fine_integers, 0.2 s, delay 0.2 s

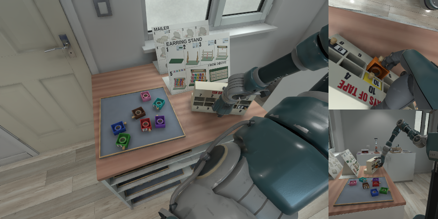R 209 -621 933, 49 -74 -47, -26 39 -88, 94, tips 16 -13 122, 24 96 126, 6 96 125, -10 40 66, -21 39 60. Base. Head -50 48. Camera 101 -64 1421, 43 -51 -74, -77 -64 0
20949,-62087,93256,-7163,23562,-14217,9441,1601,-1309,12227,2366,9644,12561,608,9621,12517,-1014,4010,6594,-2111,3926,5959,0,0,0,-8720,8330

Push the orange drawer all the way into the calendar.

21403,-62814,92996,-6803,22417,-15528,7371,1450,1029,12400,2378,9529,12584,607,9487,12550,-1026,4005,6562,-2144,3941,5957,-1,-17,-1,-8715,8331
